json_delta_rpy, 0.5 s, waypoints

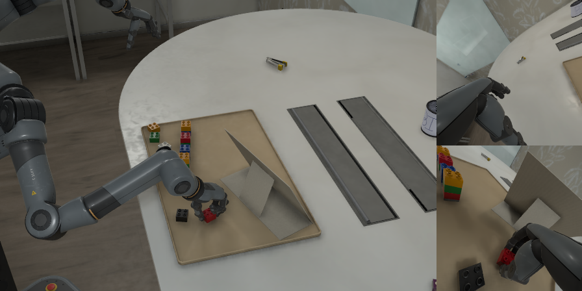R 320 -653 1086, -1 1 -100, 98 -21 -1, 27, tips 17 25 123, 25 68 124, 6 68 124, -13 40 66. L 601 -83 1312, 0 0 -100, -100 0 0, 96, tips 17 13 122, 29 -106 123, 6 -107 125, -18 -107 121. Camera -498 -1458 2225, 57 54 -62, 68 -73 0

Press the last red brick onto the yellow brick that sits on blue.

{"right": {"position": {"x": 35.2, "y": 56.4, "z": 55.0}, "rotation": {"roll": -0.4, "pitch": -0.3, "yaw": 8.5}, "grip": 0.11, "thumb": {"thumb_x": 4.5, "thumb_y": 36.9, "thumb_z": -15.5}, "index": {"index_x": -2.0, "index_y": -20.0, "index_z": -6.0}, "middle": {"middle_x": 0.0, "middle_y": -17.9, "middle_z": -7.0}, "ring": {"ring_x": -0.1, "ring_y": 0.0, "ring_z": -5.4}}, "left": {"position": {"x": -0.1, "y": 0.2, "z": 0.1}, "rotation": {"roll": 0.0, "pitch": 0.0, "yaw": -0.1}}}
